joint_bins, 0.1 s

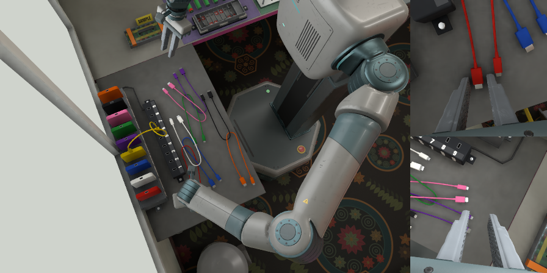R joints 84 66 -105 142 53 -70 64, 458 -274 168, 32 11 -94, 32 -95 0, 31. L joints 86 38 -123 93 84 -54 -46, 597 269 15, 0 0 -100, -97 24 0, 28. Torso joints 802. Base. Camera 609 388 1226, -12 -27 -96, -91 42 0

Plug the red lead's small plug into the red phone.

128 128 128 128 128 128 128 61 128 128 128 128 128 128 128 55 128 128 128 128
